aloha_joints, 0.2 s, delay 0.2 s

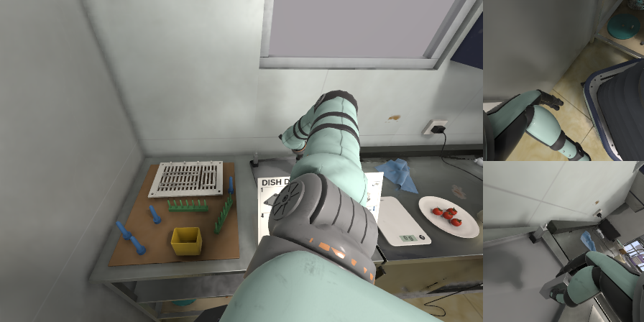R joints 33 97 -98 66 103 -53 135, 137 -785 912, 2 1 -100, -64 -77 -2, 16, tips 13 24 104, 18 52 105, 4 53 105. L joints -11 12 -7 46 43 -45 21, 86 275 538, -56 -40 -73, -67 -29 68, 81, tips 13 10 103, 18 -89 104, 3 -90 105. Torso joints 356. Base. Head -59 40. Camera 50 -75 1495, 38 -65 -66, -86 -52 2
[-0.189, 0.204, -0.123, 0.811, 0.744, -0.785, 0.367, 1.00, 0.013, 0.010, 0.103, 0.018, -0.089, 0.104, 0.003, -0.090, 0.105, 0.583, 1.698, -1.706, 1.159, 1.795, -0.924, 2.354, 0.19, 0.013, 0.024, 0.104, 0.018, 0.052, 0.105, 0.004, 0.053, 0.105, 0.356, 0.000, 0.000, 0.000, -1.027, 0.703]

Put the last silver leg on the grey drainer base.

[-0.188, 0.204, -0.123, 0.811, 0.744, -0.785, 0.367, 1.00, 0.013, 0.010, 0.103, 0.018, -0.089, 0.104, 0.003, -0.090, 0.105, 0.377, 1.705, -1.729, 1.053, 2.031, -0.775, 2.178, 0.01, 0.014, 0.035, 0.101, 0.017, 0.045, 0.103, 0.004, 0.048, 0.103, 0.356, 0.000, 0.000, 0.000, -1.025, 0.702]
